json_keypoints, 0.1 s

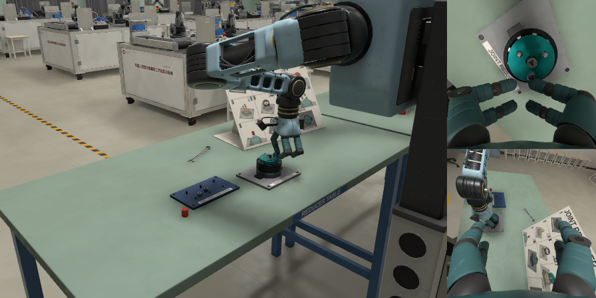R 418 -219 345, 30 76 -57, 95 -22 21, 112, tips 19 -66 131, 19 66 131, -19 66 131, -19 -66 131. L 316 -8 55, 0 0 -100, 86 -51 0, 14, tips 19 17 110, 19 -14 109, -19 -14 109, -19 14 109. Base. Camera -345 885 525, 67 -64 -37, -70 -72 -1
{"right": {"points": [382.1, -310.1, 413.8, 355.5, -204.4, 331.1, 481.0, -233.0, 358.9], "thumb": [18.6, -65.9, 131.1], "index": [18.6, 65.7, 131.2], "middle": [-18.6, 65.7, 131.2], "ring": [-18.6, -65.7, 131.2]}, "left": {"points": [316.1, -8.0, 174.5, 330.8, -16.3, 54.5, 301.5, 1.0, 54.5], "thumb": [18.6, 16.5, 109.8], "index": [18.6, -13.7, 108.9], "middle": [-18.6, -13.8, 108.8], "ring": [-18.6, 14.1, 108.9]}, "base": [0.0, 0.0, 0.000]}

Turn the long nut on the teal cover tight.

{"right": {"points": [381.2, -307.9, 414.6, 354.6, -202.4, 331.5, 480.1, -230.9, 359.5]}, "left": {"points": [335.3, -18.4, 175.3, 348.5, -26.1, 55.3, 322.2, -10.6, 55.3], "thumb": [18.6, 12.6, 108.2], "index": [18.6, -13.9, 109.1], "middle": [-18.6, -13.4, 108.2], "ring": [-18.6, 14.3, 109.1]}, "base": [-0.2, 0.1, 0.000]}
